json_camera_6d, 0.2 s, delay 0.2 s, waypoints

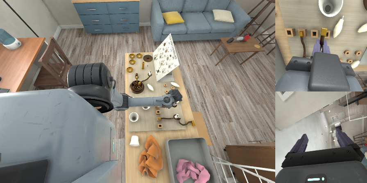R 453 483 29, 98 -11 -14, 16 20 97, 94. L 204 116 861, -21 42 88, 9 -89 45, 11. Base. Head 85 63. Camera 1757, 0 -45 -89
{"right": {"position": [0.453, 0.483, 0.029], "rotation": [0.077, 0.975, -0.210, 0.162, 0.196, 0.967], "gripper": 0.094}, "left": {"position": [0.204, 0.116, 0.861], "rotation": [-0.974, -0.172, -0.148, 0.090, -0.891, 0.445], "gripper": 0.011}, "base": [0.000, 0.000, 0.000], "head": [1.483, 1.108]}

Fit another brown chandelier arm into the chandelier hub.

{"right": {"position": [0.452, 0.484, 0.028], "rotation": [0.083, 0.976, -0.204, 0.156, 0.189, 0.970], "gripper": 0.094}, "left": {"position": [0.126, 0.040, 0.902], "rotation": [-0.802, -0.593, 0.077, 0.575, -0.731, 0.367], "gripper": 0.000}, "base": [0.000, 0.001, 0.000], "head": [1.481, 1.108]}
